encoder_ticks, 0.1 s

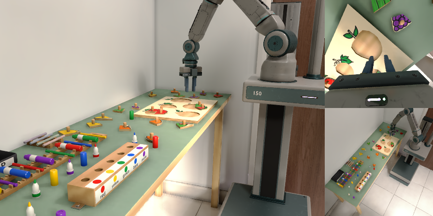R joints 108 38 6 118 -9 25 39, -37 -431 74, 0 0 -100, -72 69 0, 30. Torso joints 535. Base. Camera 1512 69 369, -89 -38 -24, -39 92 1
3277,2484,2119,3386,1947,2328,2491,30,535,0,0,2048

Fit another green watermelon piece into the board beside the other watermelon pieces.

3343,2535,2147,3268,1911,2396,2378,30,535,0,0,2048
